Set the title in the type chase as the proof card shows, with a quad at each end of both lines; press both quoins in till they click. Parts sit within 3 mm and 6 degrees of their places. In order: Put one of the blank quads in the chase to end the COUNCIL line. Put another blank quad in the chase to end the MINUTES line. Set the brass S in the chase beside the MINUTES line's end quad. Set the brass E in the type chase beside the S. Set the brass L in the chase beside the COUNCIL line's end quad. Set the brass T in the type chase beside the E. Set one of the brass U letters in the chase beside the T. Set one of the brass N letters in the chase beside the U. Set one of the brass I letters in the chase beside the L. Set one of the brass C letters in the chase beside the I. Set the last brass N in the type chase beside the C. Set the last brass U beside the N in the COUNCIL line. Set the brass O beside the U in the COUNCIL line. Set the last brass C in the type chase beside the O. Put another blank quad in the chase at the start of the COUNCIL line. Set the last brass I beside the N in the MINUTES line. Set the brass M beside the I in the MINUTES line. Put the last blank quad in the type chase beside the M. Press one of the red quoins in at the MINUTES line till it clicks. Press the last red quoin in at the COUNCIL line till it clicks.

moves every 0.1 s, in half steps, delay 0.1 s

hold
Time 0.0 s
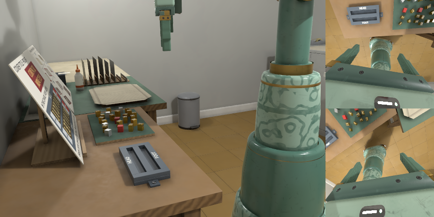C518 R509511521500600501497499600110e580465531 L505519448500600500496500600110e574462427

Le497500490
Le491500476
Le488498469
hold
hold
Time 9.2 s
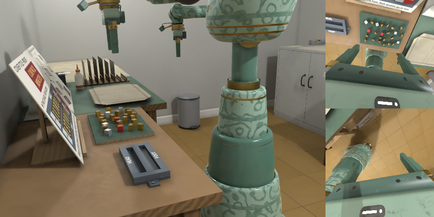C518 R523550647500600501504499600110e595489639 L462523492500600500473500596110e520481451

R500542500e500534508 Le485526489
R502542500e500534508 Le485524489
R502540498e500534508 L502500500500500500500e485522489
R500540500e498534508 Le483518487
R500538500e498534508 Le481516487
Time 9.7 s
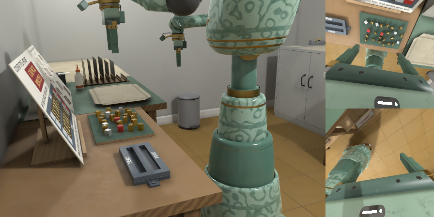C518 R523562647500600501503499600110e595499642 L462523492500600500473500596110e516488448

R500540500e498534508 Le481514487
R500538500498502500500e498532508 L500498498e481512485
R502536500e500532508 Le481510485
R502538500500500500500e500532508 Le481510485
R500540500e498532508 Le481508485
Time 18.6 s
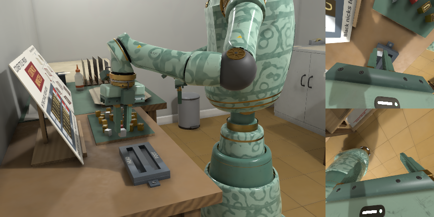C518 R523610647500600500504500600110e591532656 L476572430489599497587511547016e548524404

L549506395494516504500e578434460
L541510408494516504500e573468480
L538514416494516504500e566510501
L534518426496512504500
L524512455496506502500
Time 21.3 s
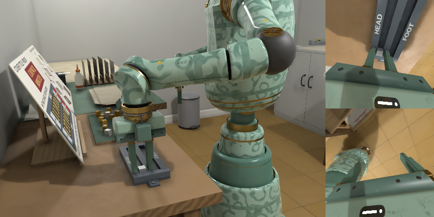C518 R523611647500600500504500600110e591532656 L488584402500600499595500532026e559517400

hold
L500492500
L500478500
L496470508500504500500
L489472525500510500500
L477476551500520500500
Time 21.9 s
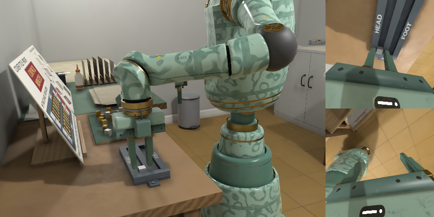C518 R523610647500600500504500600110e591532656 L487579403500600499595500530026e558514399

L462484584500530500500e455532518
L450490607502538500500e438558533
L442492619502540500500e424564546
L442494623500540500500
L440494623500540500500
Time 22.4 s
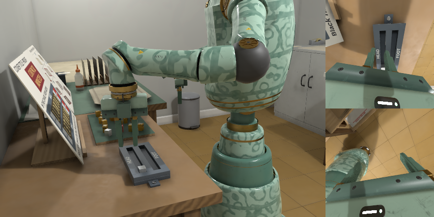C518 R523610647500600500504500600110e591532656 L474576429501600500600499499026e540527408

L442498623502540500500
L442504623502540502500e418542580
L448508609500538502500e432536580
L459510588500532502500e448526569
L473510559502524502500
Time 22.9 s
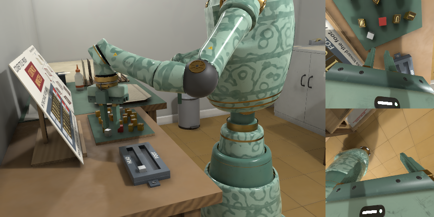C518 R523611647500600500504500600110e591532656 L459577461501600500593499463026e519536428

L489506529502512500500
L496502508
hold
L500500500500500502500
hold
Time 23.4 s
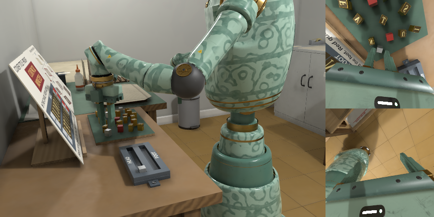C518 R523611647500600500504500600110e591532656 L456579467501600500589499455026e517537432

hold
hold
L502506498
L502514498
L500520498
L500522500
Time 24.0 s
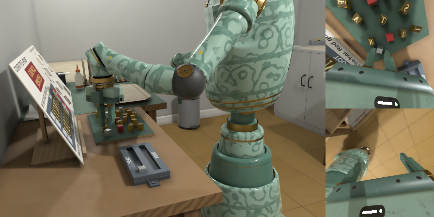C518 R523611647500600500504500600110e591532656 L456581467500600500589500455026e518538432

L500516502
L500506500500502500474
hold
L502500500
hold
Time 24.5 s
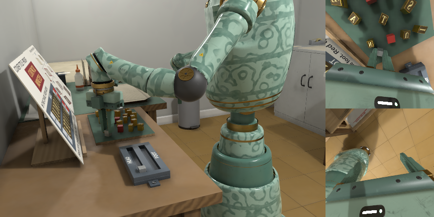C518 R523611647500600500504500600110e591532656 L456584467500600500589500454016e519540433

L500498500
L500484500
L502466500
L504462496500498502500
L509466487500494502500
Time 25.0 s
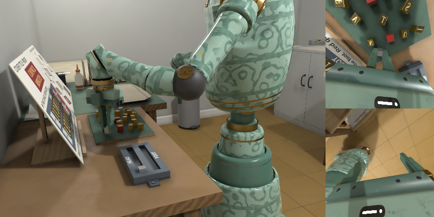C518 R523611647500600500504500600110e591532656 L456579467500600500589500455016e518537430

L526474459500482502500e526486461
L544480428498470506500
L565486396498460508500
L576490380500458508500
L576494382500460508500e612448416
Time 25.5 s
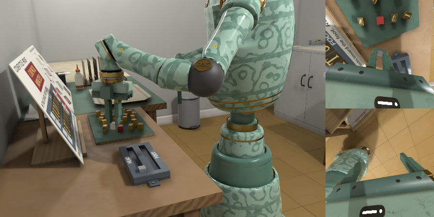C518 R523611647500600500504500600110e591532656 L468573449494600498597505478016e536529412

L570496390500462506500e606428426
L561500403500466506500e589410439
L550502421500472506500e572420458
L541504436500478506500e565468483
L539506438500478504500e566516503
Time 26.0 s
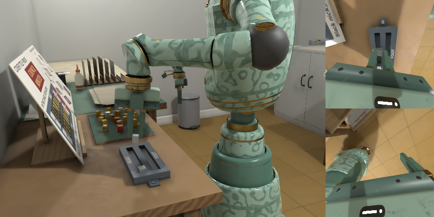C518 R523611647500600500504500600110e591532656 L484573423488599496599513509016e560512398

L542510432500476504500
L546516425500472506500
L541516440500474506500
L524510467500484502500
L507506490500494500500
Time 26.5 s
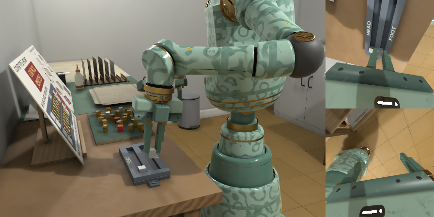C518 R523610647500600500504500600110e591532656 L495575407483598495593518531016e576521403

hold
hold
hold
hold
hold
L502510498
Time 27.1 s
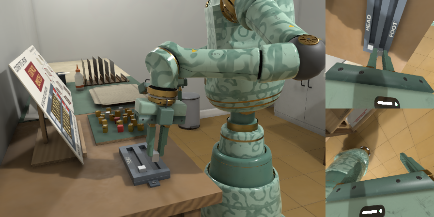C518 R523611647500600500504500600110e591532656 L495576406483598494593517532016e576522403

L504522496
L504522496
L502516500
L504510502
L506506502
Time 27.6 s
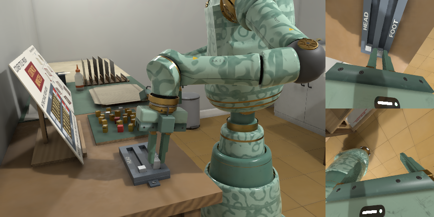C518 R523611647500600500504500600110e591532656 L496581406483598494593517532016e577524404

L502508500503500488500
L500512500507500476500
L500512496507500476500
L502508494505500484500
L502504496
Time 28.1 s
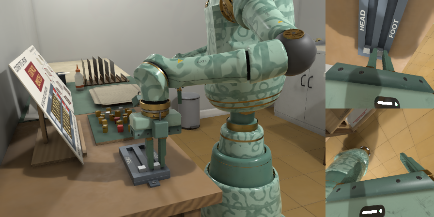C518 R523611647500600500504500600110e591532656 L496583405499600499595502532016e568517400

L502502498502500498500
hold
hold
L502502500500500500510
hold
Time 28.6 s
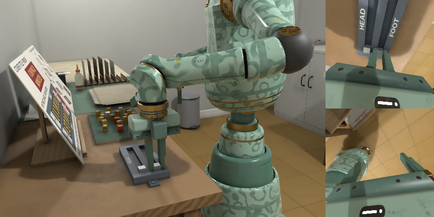C518 R523611647500600500504500600110e591532656 L496583405499600500595500533021e567517400

hold
hold
L500496500
L500486500
L500474502
L497470518500496500500
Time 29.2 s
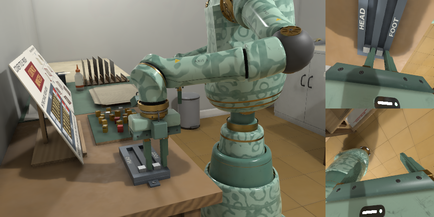C518 R523610647500600500504500600110e591532656 L496582405500600500595500533026e568516400

L490474539500492500500
L480480573500488500500e463470490
L473488604500484500500e442478495
L474492614500480500500e438516509
L474492614502480500500e441554525
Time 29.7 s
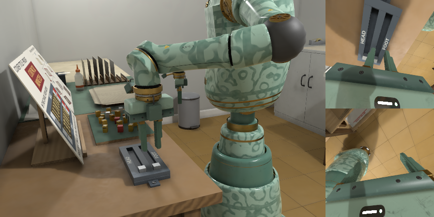C518 R523611647500600500504500600110e591532656 L491576423500600499590501543026e557512399

L470494622502482500500e432574540
L465496628502482500500e419576552
L465498632502480500500e413568561
L465498634500480502500e409556569
L467500632500480502500e410546577
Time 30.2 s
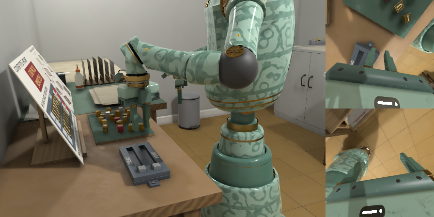C518 R523611647500600500504500600110e591532656 L482576457500600500581500559026e535531413

L469504628502480500500e416538584
L472510612502482500500
L479512589502484500500
L489510557502488500500
L495506524
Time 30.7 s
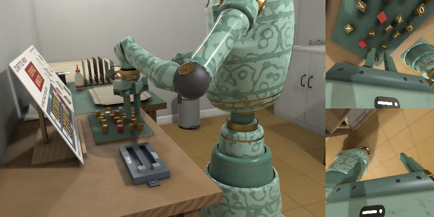C518 R523611647500600500504500600110e591532656 L475578486501600500571500571026e518537431

L498502506502498502500
hold
hold
hold
hold
L500506500500498500500
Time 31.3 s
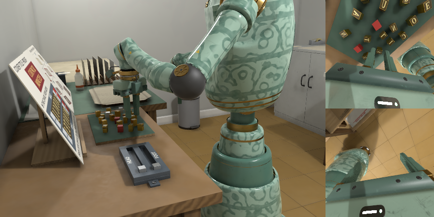C518 R523611647500600500504500600110e591532656 L474579488500600500569500572026e518538432

L502514498
L502518498500498500500
L500518498
L500514500
L500506500500500500474
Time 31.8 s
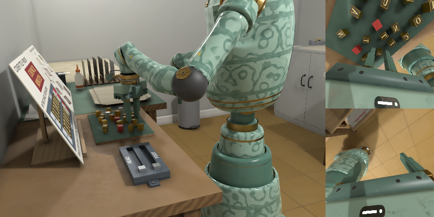C518 R523611647500600500504500600110e591532656 L474583488500600500568499573026e520540433

L500502500
hold
hold
L502498500e502504504
L502484500e496496500
L502468500e486484495
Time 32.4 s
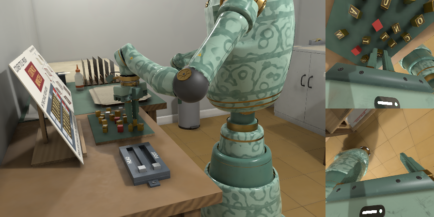C518 R523611647500600500504500600110e591532656 L474583488500600500568499573016e520540433

L502462496500502500500e485478489
L503466486500504500500
L510472457498508502500
L518480427496514504500
L527486396496518506500e568480426
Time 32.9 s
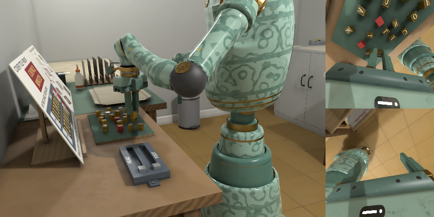C518 R523611647500600500504500600110e591532656 L476574481499600499572501570016e522534424

L532490376496522506500e592474417
L533492368496522506500e600460417
L533496366496522506500
L533498372494520506500
L532498376494520506500e583376434
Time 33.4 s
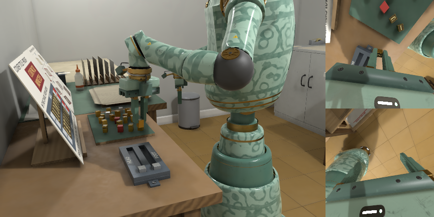C518 R523611647500600500504500600110e591532656 L485572447492600498584508554016e549520403

L527500396494518504500e547332445
L518504421496514504500e501306472
L515506435498512504500e476324499
L515504435498512504500
L518508429496512504500
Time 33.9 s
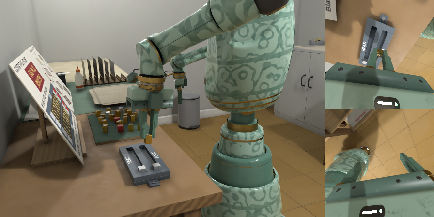C518 R523611647500600500504500600110e591532656 L491573423487599495591514540016e552477397

L518514427496512506500
L511512449496510504500
L505504480
L502500496
hold
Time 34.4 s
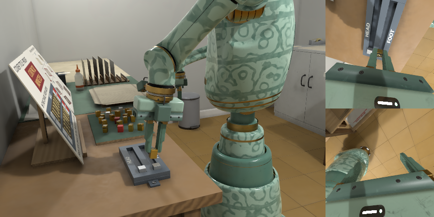C518 R523611647500600500504500600110e591532656 L494576410483598494593518532016e553471398

hold
hold
hold
L500510498
L502522496
L502524498
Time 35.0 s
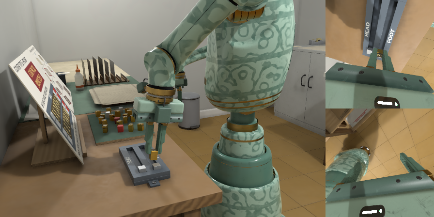C518 R523611647500600500504500600110e591532656 L494578410483598494593518532016e553473397

L502518500
L504508502
L506504502500500498500
L502506498503500486500
L500510498507500476500
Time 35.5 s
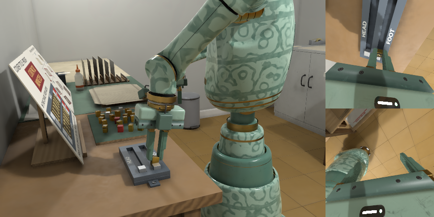C518 R523611647500600500504500600110e591532656 L494581410488599494594513532016e552478396

L498512498507500478500
L500510496505500486500
L502504496504500494500
hold
hold
